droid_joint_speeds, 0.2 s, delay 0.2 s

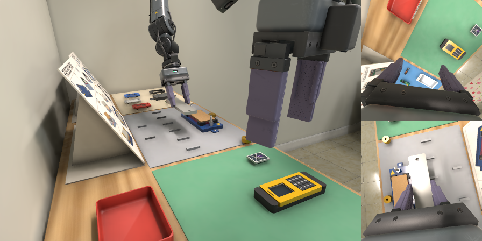R joints 62 51 -120 98 -16 -4 -134, 359 -186 91, 10 49 -87, 98 -20 0, 45. L joints 21 1 13 83 -5 -101 93, 548 327 216, 5 -3 -100, -98 -18 -4, 94. Torso joints 636. Base. Camera 776 464 311, -50 -79 -35, -83 55 -5

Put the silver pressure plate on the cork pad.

[-0.22, 0.02, -0.06, 0.15, 0.23, -0.23, -0.14, 0.62, 0.00, 0.00, 0.00, 0.00, 0.00, -0.01, 0.00, 0.00, -0.002, 0.000, 0.000, 0.00]
